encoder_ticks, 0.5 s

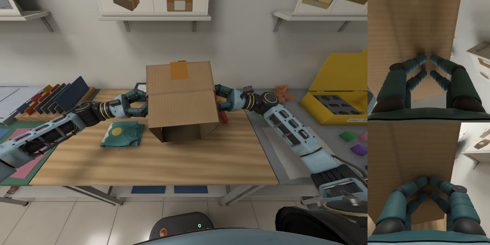R joints 19 52 -15 101 143 -59 -12, 495 -162 219, 21 97 7, 88 -22 42, 5, tips 18 -10 131, 19 10 131, -19 11 131, -19 -11 131. L joints 67 56 -77 96 -2 46 -37, 508 58 219, 10 -99 7, 90 12 42, 5, tips 19 10 131, 19 -11 131, -19 -11 131, -19 10 131. Torso joints 636. Base. Head -9 49. Camera 131 -12 513, 65 -10 -75, -15 -99 0
2266,2640,1878,3196,3670,1373,1917,5,18,-10,131,19,10,131,-19,11,131,-19,-11,131,2805,2686,1166,3145,2024,2570,1626,5,19,10,131,19,-11,131,-19,-11,131,-19,10,131,636,0,0,2048,1950,2603

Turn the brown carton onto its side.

2243,2693,1856,3241,3680,1434,2128,10,18,-16,133,19,10,132,-19,11,131,-19,-15,132,2861,2689,1097,3156,2024,2549,1848,10,19,10,131,19,-16,134,-19,-17,134,-19,10,131,636,0,0,2048,1950,2603
